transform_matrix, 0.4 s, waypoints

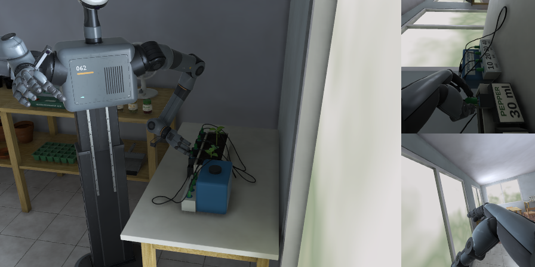R 504 -207 637, 72 50 -47, 69 -58 44, 96, tips 17 -13 122, 29 106 123, 6 107 125, -18 107 121. L 66 389 120, 32 76 -57, -94 19 -28, 6, tips 15 -32 123, 25 -63 125, 6 -45 64, -14 -43 56. Base. Camera 1576 -243 997, -82 37 -43, 41 91 1
right matrix: 0.053 0.690 0.722 0.504 0.642 -0.577 0.505 -0.207 0.765 0.437 -0.473 0.637; gripper: 0.096; thumb: 0.017 -0.013 0.122; index: 0.029 0.106 0.123; middle: 0.006 0.107 0.125; ring: -0.018 0.107 0.121
left matrix: 0.105 -0.940 0.324 0.066 -0.627 0.191 0.756 0.389 -0.772 -0.282 -0.569 0.120; gripper: 0.006; thumb: 0.015 -0.032 0.123; index: 0.025 -0.063 0.125; middle: 0.006 -0.045 0.064; ring: -0.014 -0.043 0.056
base: 0.000 0.000 0.000

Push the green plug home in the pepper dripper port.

right matrix: 0.052 0.690 0.722 0.504 0.642 -0.577 0.505 -0.207 0.765 0.437 -0.473 0.636
left matrix: 0.114 -0.937 0.330 0.069 -0.642 0.184 0.744 0.394 -0.758 -0.297 -0.581 0.137; gripper: 0.000; thumb: 0.017 -0.035 0.124; index: 0.024 -0.057 0.125; middle: 0.006 -0.044 0.075; ring: -0.014 -0.040 0.066
